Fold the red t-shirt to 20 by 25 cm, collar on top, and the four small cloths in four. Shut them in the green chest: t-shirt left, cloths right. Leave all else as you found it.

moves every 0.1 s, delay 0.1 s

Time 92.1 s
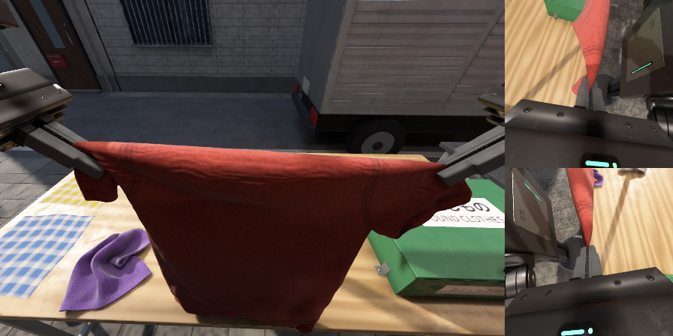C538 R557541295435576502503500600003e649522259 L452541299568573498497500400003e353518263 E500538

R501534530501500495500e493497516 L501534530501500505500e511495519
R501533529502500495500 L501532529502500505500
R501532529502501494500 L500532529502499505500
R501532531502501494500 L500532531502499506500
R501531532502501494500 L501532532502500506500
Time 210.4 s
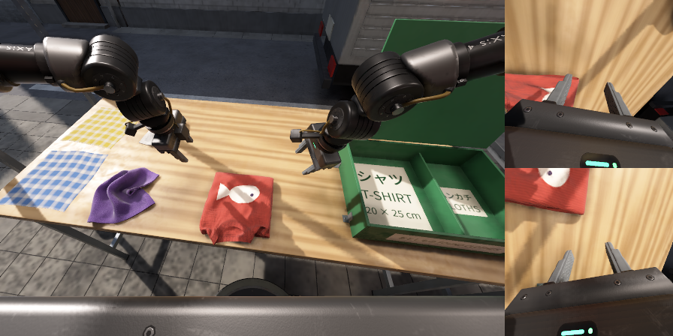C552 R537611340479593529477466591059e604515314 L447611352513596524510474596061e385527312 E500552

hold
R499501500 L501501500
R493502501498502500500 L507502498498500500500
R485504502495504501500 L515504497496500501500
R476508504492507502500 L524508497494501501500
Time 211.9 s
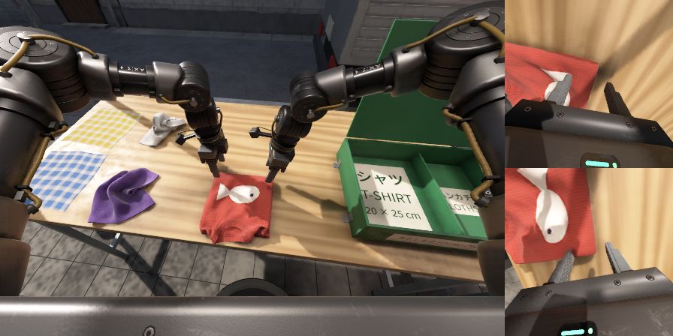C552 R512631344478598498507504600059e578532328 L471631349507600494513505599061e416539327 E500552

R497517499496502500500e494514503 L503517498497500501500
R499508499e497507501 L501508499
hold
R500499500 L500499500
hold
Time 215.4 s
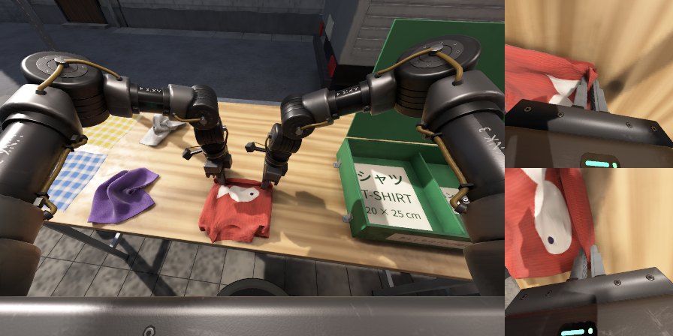C552 R509641338478597492511510599009e575541330 L473641343506599489514510599008e418547329 E500552

R500496500501500499500 L499497499501500500500
R500490500503501499500 L499491500503500499500
R500482500505501499500 L499483500505499498500
R500477500507501499500 L499478500506499498500
R501473499507501499500 L499473499507499498500
R501471498507502500500 L500471499507500498500
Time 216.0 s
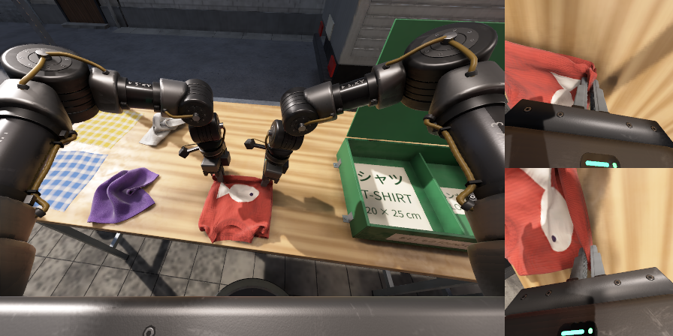C552 R509635338479598499512504599008e576536329 L472636342508600495513504599007e414543327 E500552

R500471496507502500500e502474494 L499471496507500499500
R499471494507501500500e500473493 L499471494506499499500
R498471491506501500500e500474493 L498471492506499499500
R498472490506502500500e501477493 L498472491506499498500
R499471491506502500500e500476492 L499471491506500498500
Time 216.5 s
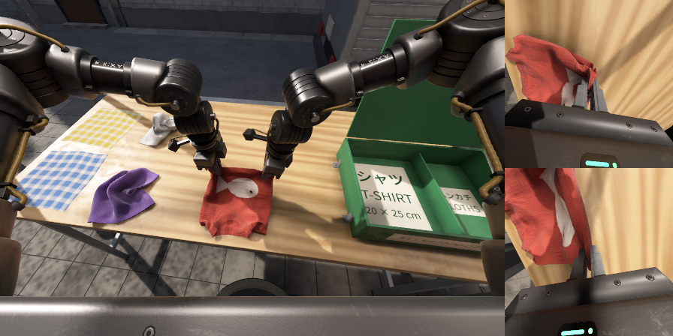C552 R509621336479597511514492599008e577524326 L472621340510599507512492599007e408533325 E500552

R499471492506501500500e498474490 L499471492506500499500
R499471494506501501500e499474489 L500471494506500499500
R499471495506501501500 L500471495505499499500
R500471496505501500500 L500471496505499498500
R500470497505501500500 L499470497505499498500e494477489
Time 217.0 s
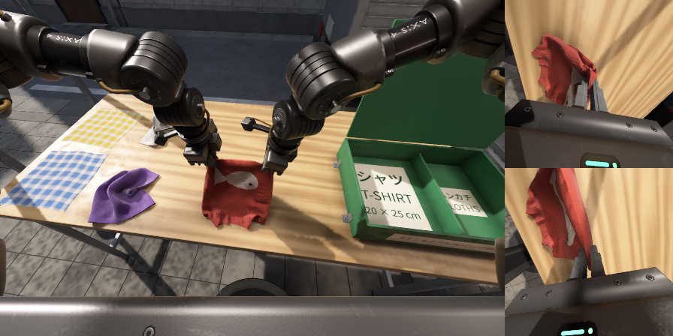C552 R508606332478595522517481597008e577511321 L472606337513598517511481598007e405522321 E500552

R499470496505501500500 L499470497505499498500e495476488
R500470497505502500500 L499470497505499499500e497472486
R500470497505502500500 L500470497505500499500e497469483
R500470498504502500500 L500470498504500498500e496472482
R500472498504501500500 L500472499504500498500
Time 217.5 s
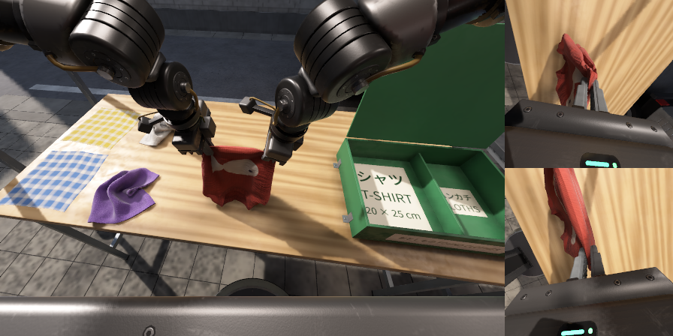C552 R508591331479593531520473594008e577499314 L471591335515595526509472596007e402509314 E500552

R500476499504501500500 L500476499504499499500
R499482500 L500482500503499499500
R500487500502500500500 L500487500
L500494500501500500500
R500498500501500500500
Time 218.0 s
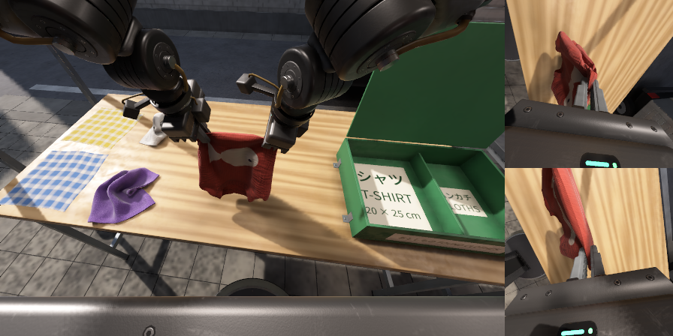C552 R508580330479591536521468592008e578491308 L471580335517593531507467594007e400502308 E500552

L500500500
hold
hold
hold
hold
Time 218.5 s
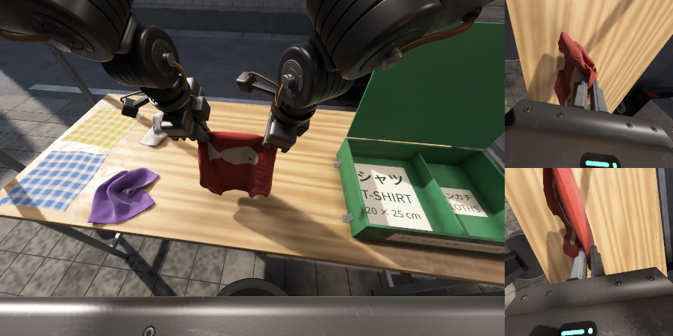C552 R508579330479591537521467592008e578491307 L471580335517593532508467594007e400501308 E500552

hold
hold
hold
hold
hold
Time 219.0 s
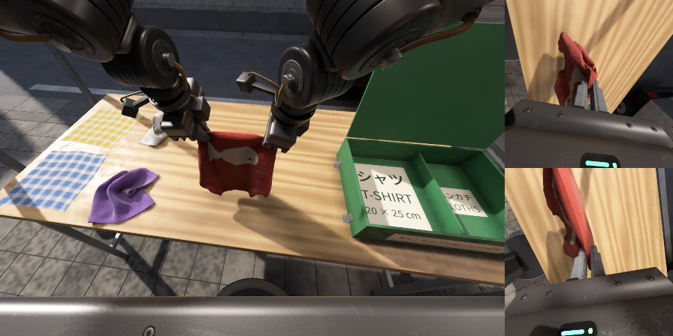C552 R508579330479591537521467592008e578491307 L471580335517593532508467594007e400501308 E500552

hold
hold
hold
hold
hold
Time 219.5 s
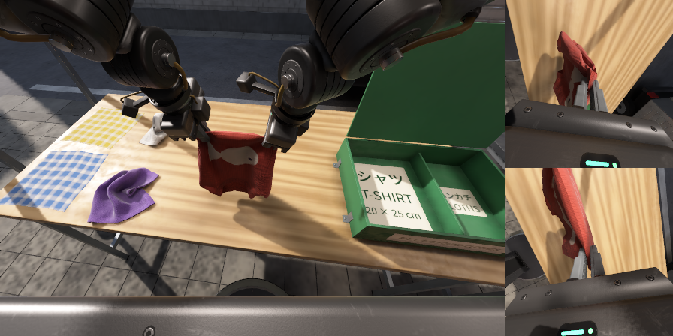C552 R508579330479591537521467592008e578491308 L471580335517593532508467594007e400501308 E500552

hold
hold
hold
hold
hold
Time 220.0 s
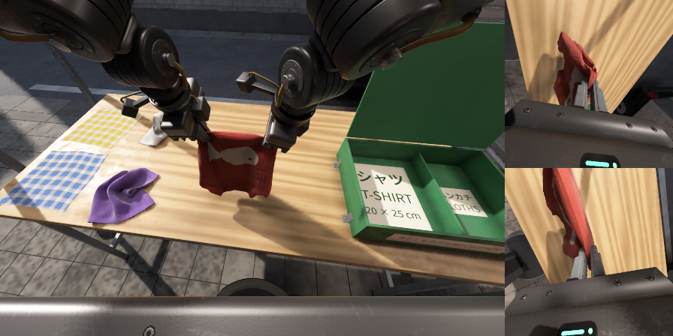C552 R508579330479591537521467592008e578491308 L471580335517593532508467594007e400501308 E500552

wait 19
R503498502501499500500 L504497500501498499500
R507495505501496499500 L508495500501496499500
R512493508502494499500 L513493500502493499500
R515491511502492498500 L517492500502491499500
R517490513502491498500 L520490500502490499500
R518489514502490497500e525501493 L521489500502489499500e530480495
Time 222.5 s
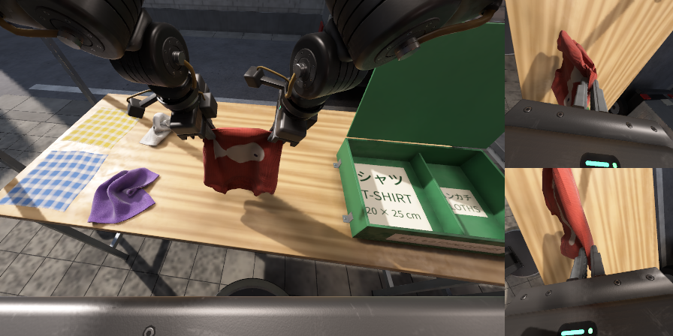C552 R512577333478590537513465593008e584492307 L476577335516592535499465594007e406498308 E500552

R518490513503489497500e524501492 L521488501502489499500e532475490
R518489513503489497500e523501492 L521488500502489499500e531478490
R518489513503490498500 L521489500502488498500e530485493
R518489514502490498500 L521489500502488498500
R518490514502489497500 L520489501502489499500
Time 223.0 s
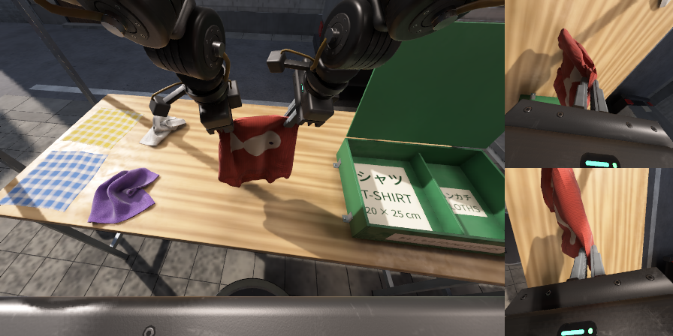C552 R521572340475590536495461592008e596493303 L486572335510591540480462590007e422489305 E500552

R517489514503489497500 L520489500502489499500e531486490
R517489514503490497500 L521489500503488498500e533483485
R518488513503490497500 L521489500503489498500e532486485
R518489513502490497500 L521489500502489499500
R518489514503489497500 L521489501502489499500
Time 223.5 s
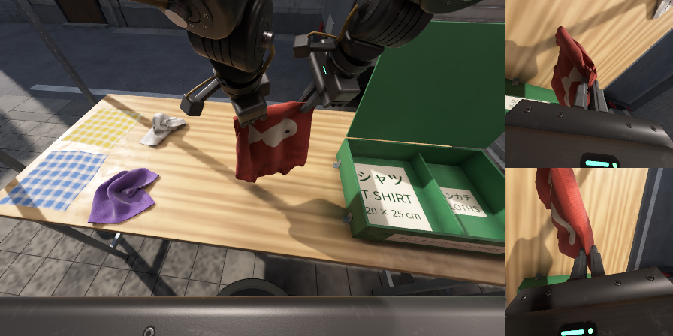C552 R530566347473590535476458588008e605495300 L497566335504589545462459583007e437482300 E500552

R518490514503489497500 L521489501502488498500
R517490514502490497500 L520489500502489498500e529493485
R515490512502491498500 L518490499502490499500e529490480
R513491510502492498500 L515491500502491499500e526492482
R511493507502494498500 L512493500502493499500
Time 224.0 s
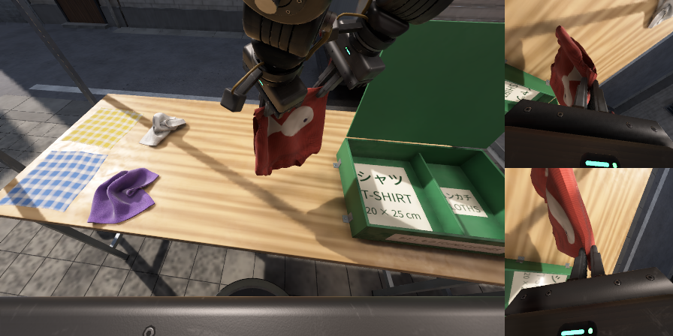C552 R539561354470590533458457580008e611496297 L507561336496588548446458573007e453479293 E500552

R507495506501496498500 L508495500501495499500
R503498504501498499500 L503498500
hold
hold
R500499499500500500500
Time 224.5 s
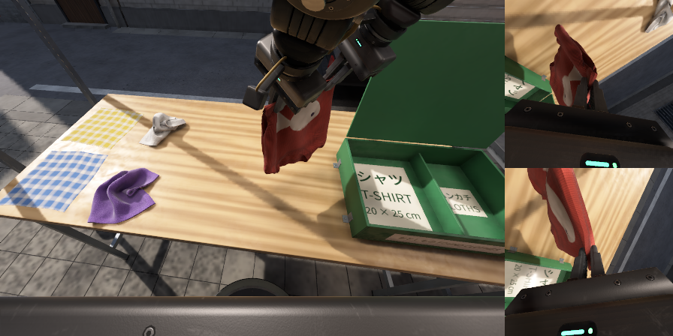C552 R542559357470589533452456576008e613496296 L511559336494587549440458568007e458478290 E500552

hold
hold
B500500499
L500499500 B501500491
R500500500 B503500479
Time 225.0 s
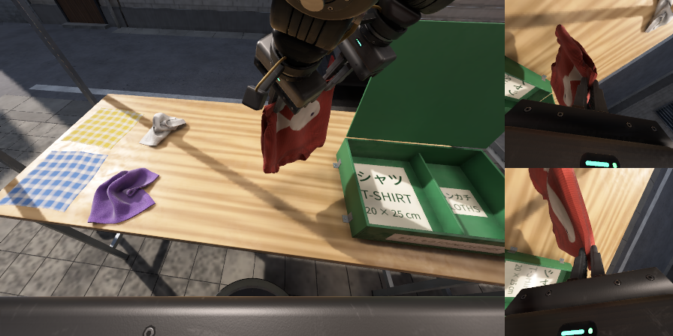C552 R542559357470590533452456576008e613496296 L511559336494587549440458568007e458478290 E500552

B505500466
R503501500 L502500500 B507500454
B508500444
R502500500 L502500499 B509499435
B510499429
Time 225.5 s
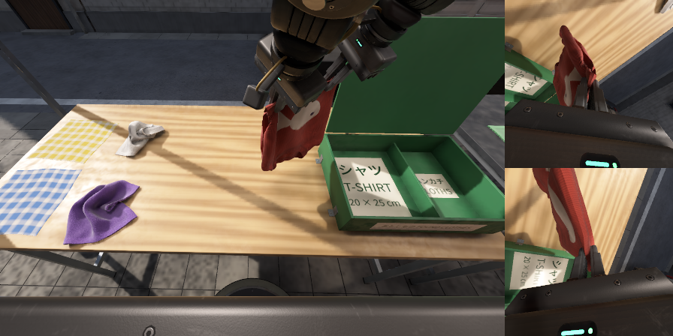C552 R542559357470590533452456576008e613496295 L511559336494587549440458568007e459478290 E500552

R501499499 B511499424
B511499421
B511499419
B511499420
B511499424
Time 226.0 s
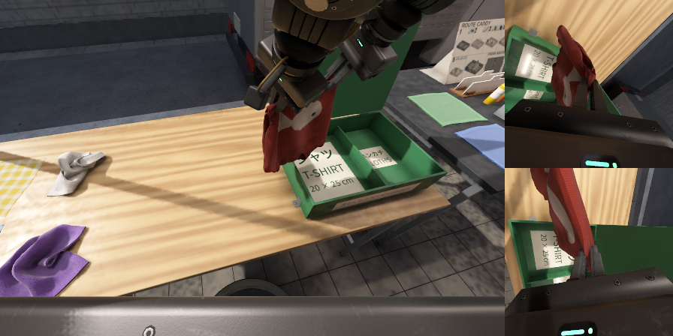C552 R543559357470590533452456576008e613496295 L512559336494587549440458568007e459478290 E500552

B511499428
B509499435
B508499444
B506500455
B505500467
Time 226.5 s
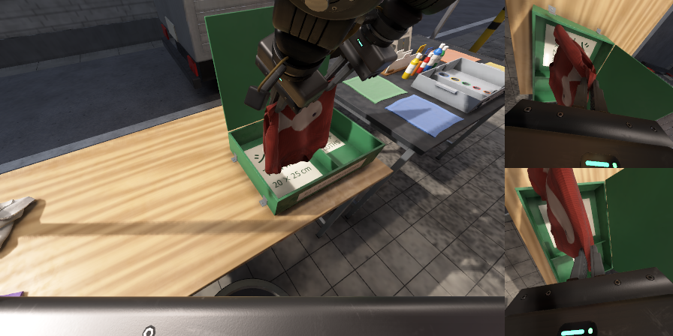C552 R542559357470589533452456576008e613496295 L512559336494587549440458568007e459478290 E500552

R498499500 L498500500 B503500478
L497500500 B502500490
R497500500
R498500500 L498499500
hold
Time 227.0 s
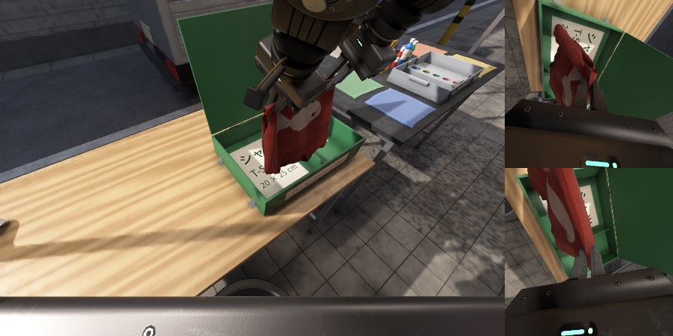C552 R542559357470589533452456576008e613496296 L511559336494587549440458568007e458478290 E500552

hold
hold
hold
hold
hold
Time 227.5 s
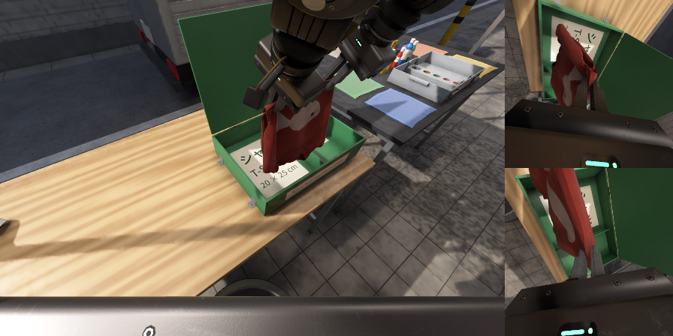C552 R542559357470589533452456576008e612496296 L511559336494587549440458568007e458478290 E500552

hold
hold
hold
hold
hold
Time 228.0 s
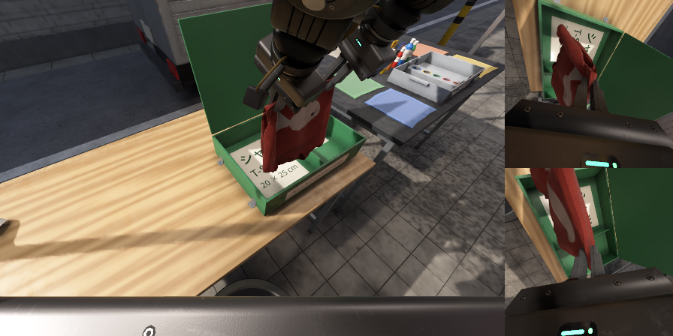C552 R542559357470589533452456576008e613496296 L511559336494587549440458568007e458478290 E500552

hold
hold
hold
hold
hold
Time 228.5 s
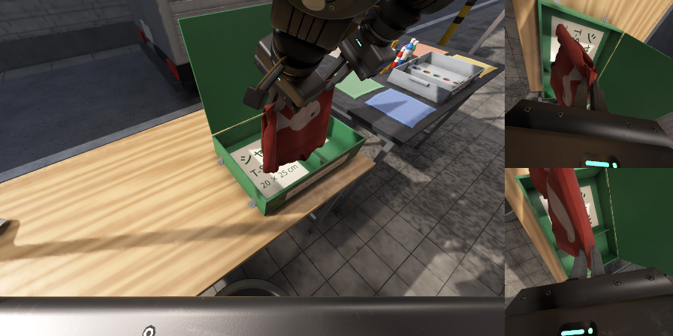C552 R542559357470589533452456576008e613496296 L511559336494587549440458568007e458478290 E500552

hold
hold
hold
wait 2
R500504500 L500504500
R501509500 L501509499499500500500
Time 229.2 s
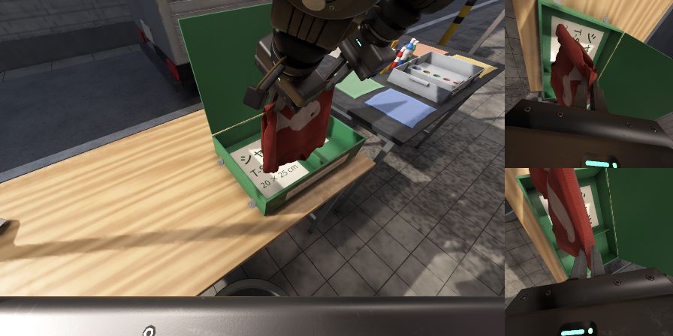C552 R542559357470589533452456576008e613496296 L511559336494587549440458568007e458478290 E500552

R501515500499500500500 L501515499498501500500
R502518500 L502519500498501501500
R502522500498500500500 L502522500498501501500
R502523500 L502523500497501500500
R501523501498500500500 L501523500497501500500
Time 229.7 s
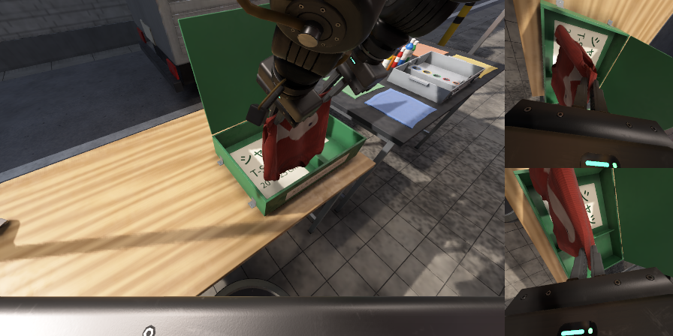C552 R543568357470590531452457577008e614500298 L512568336493588546441459570007e460482294 E500552

R500523500 L500523500497501500500
R500523500499500501500 L500523500497500501500
R501522500499500501500e502510505 L500523500497500501500e506511508
R501523501 L501524500
R499522501499500500500 L500523501498501500500
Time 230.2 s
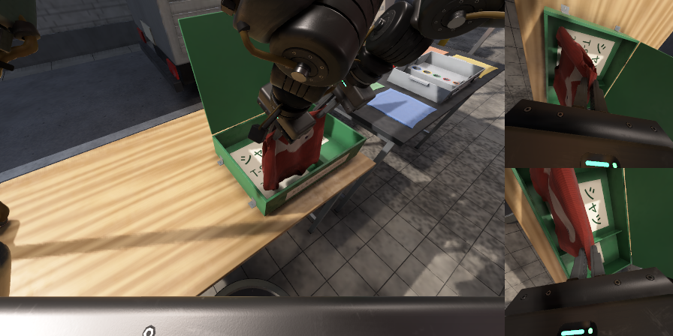C552 R543580357469591529452459578008e615506302 L512580336493591541442463572007e462489300 E500552

R497523503 L497523503498501500500
R496522506 L495522506498501500500
R495522508 L494522507
R495521508 L495520507499500500500
R494520508 L494519508499500501500
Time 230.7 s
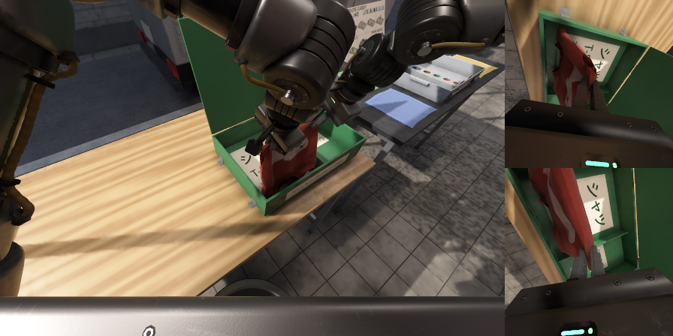C552 R541591359469591528452460578008e614513307 L511591338493592539442464574007e463496306 E500552

R493519509 L493519510499500501500e499511509
R492518511500500501500 L492519511e498511509
R492518512 L491518512499500500500e496511509
R491517513 L490517513498500500500
R490516515 L490516514
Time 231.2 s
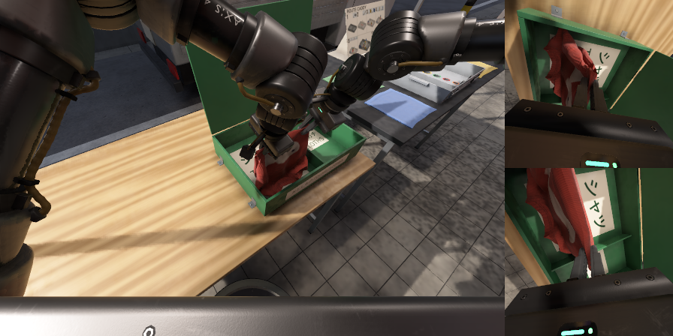C552 R538601365468591528452459578008e610519312 L507601344492592537442465574007e462502311 E500552

R490514514 L490514514499501501500
R491512512 L491511512
R493508510500500501500e490503506 L493508509
R495505507e493502504 L495505506
L497502504
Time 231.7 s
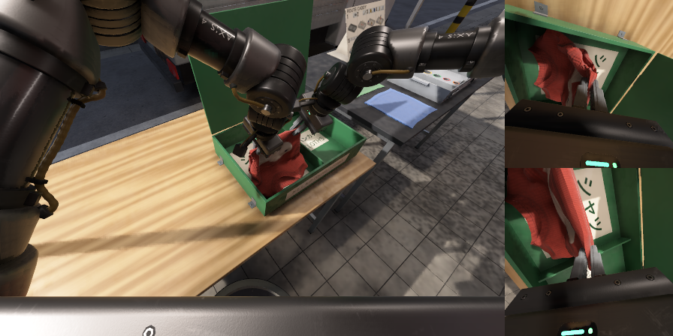C552 R533607371468591527452459578008e604523317 L503607350492593536443466575007e460507315 E500552

hold
R500500500 L500500500499500500500
hold
hold
hold
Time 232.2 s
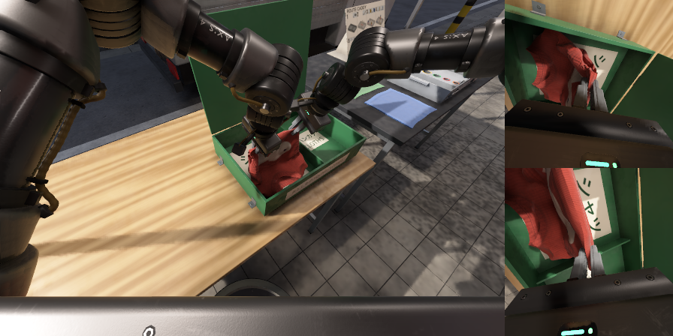C552 R533608372468591528452459578008e603524318 L502608351492593535443466575007e459508316 E500552

hold
R499502502 L498502502
R497505505 L496505504
R494508509499500499500 L494508508
R493510511 L493510511
R492512512499500499500 L492512512e494514509
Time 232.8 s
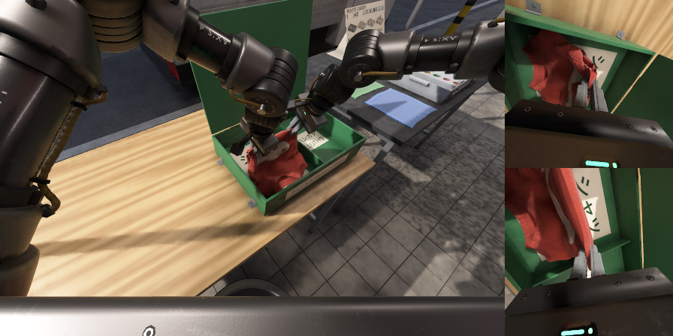C552 R531610374468591527452460578008e600525319 L501610353492593535443466575007e458509317 E500552

R492514512 L491513512499500501500e490518511
R491513513499500500500 L491514512
R491514513 L490514513499500500500
R491513513499500499500 L491514513
R491515512 L491514512
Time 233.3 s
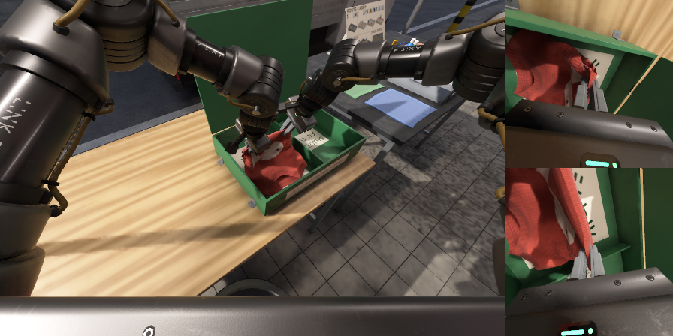C552 R527617381469592525452462579008e593530324 L496617360491594534443467575007e454517321 E500552

R491514513499501499500 L491515512499501500500
R492515513 L491515512499501501500
R492514512499500499500 L491514512499500501500
R492515512 L492514512499500501500
R492515512499500499500 L492514512498500501500
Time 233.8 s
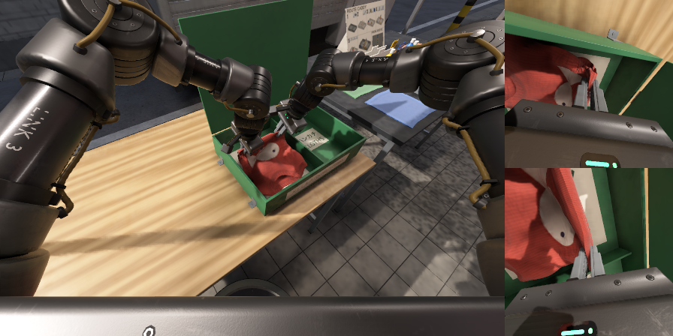C552 R523624387470593523451464580008e584536327 L492624366490594533444468576007e452523324 E500552

R492515512 L492516511e494520507
R492516511499500499500 L492516510499500501500e494519506
R493516510 L492517510499500501500
R495516508 L494515509499500501500
R496514506 L496513506499500501500
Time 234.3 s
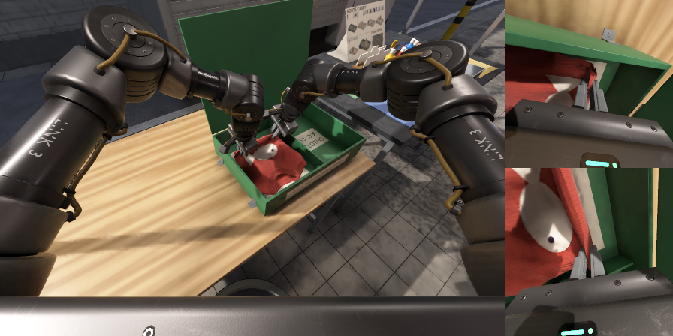C552 R519633392471593522450466580008e574543330 L488633372489595530444469577007e451532327 E500552

R497511504 L497511504
R498507503 L498508503e499510502
R499504502 Le497508502
hold
hold
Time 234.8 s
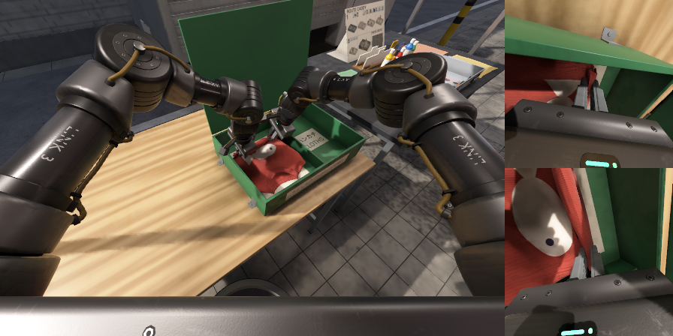C552 R518637394471593522451466580008e570548331 L487637374488595530444469577007e450538328 E500552

hold
hold
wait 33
R498500502500500500512 L498501503499501501513
R496499506500500500516 L496501506499501501517
R493498510 L493500510500500501500
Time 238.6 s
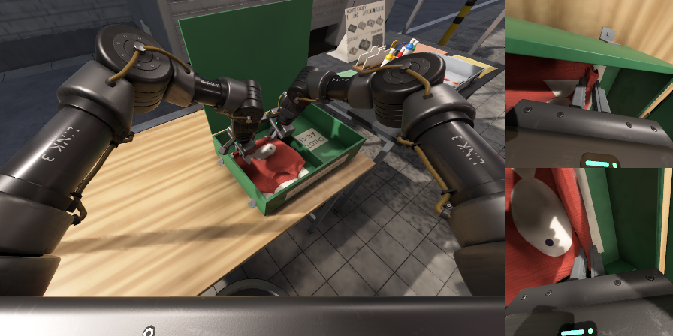C552 R517637395471593522451466580008e569548331 L486637374488595529445469577019e450538328 E500552

R491496513502500501500 L491497513502500501500
R491494512503500502500 L491494512503500502500e494503501
R493491510503500502500 L492490511503500502500
R495486508503501502500 L495486508503500502500
R496482506 L497481506
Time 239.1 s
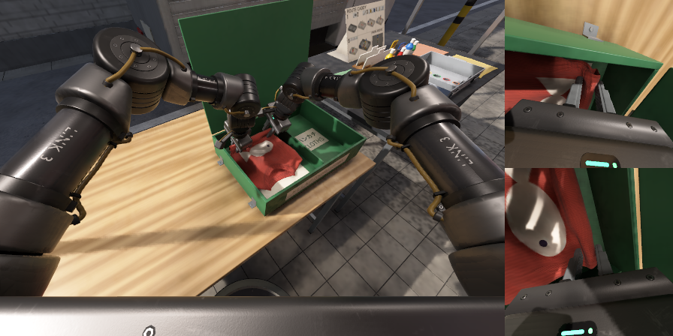C552 R513634400469592525451462579024e564549331 L482634380485594532446465576024e449539328 E500552

R498480503502500501500 L499481502502500501500
R499480501 L499481501
R501482500501500501500 L499482499501500499500
R502483501501501501503 L499482499501500499503
R503483501 L498482499501500499500
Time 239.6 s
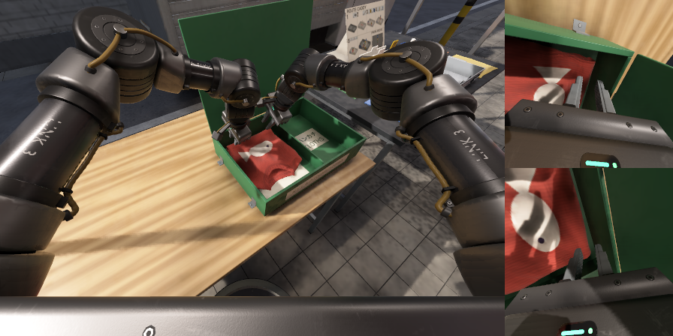C552 R513625402468591528453459578024e566544330 L482625381485593535446463575024e447533327 E500552

R502482500e503485498 L499483498
R504482500 L498483497500500499500
R505483500 L497483496500500499500
R507483500 L497482496501499498500
R507483500 L498483495
